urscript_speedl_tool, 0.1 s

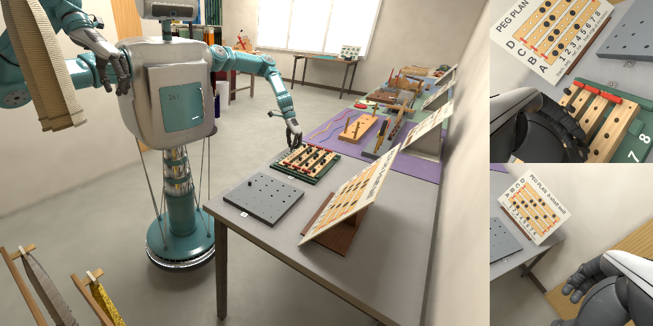R -328 163 638, 0 100 0, 88 0 -47, 33, tips 15 23 124, 24 71 125, 6 70 125. L 255 527 1087, 0 100 0, -57 0 82, 7, tips 15 -35 124, 24 -56 126, 6 -58 125. Base. Camera 595, 2 50 86, 100 -4 0

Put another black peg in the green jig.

speedl(in_tool([0.000, 0.000, 0.000, 0.00, 0.00, 0.00]), a=5) # right
rq_move(168) # right
set_thumb([0.000, 0.000, 0.000]) # right
set_index([0.000, 0.000, 0.000]) # right
set_middle([0.000, 0.000, 0.000]) # right
speedl(in_tool([-0.228, 0.060, 0.000, 0.00, 0.00, 0.00]), a=5) # left
rq_move(255) # left
set_thumb([0.000, 0.000, 0.000]) # left
set_index([0.000, 0.000, 0.000]) # left
set_middle([0.000, 0.000, 0.000]) # left
set_base([0.000, 0.000, 0.00])
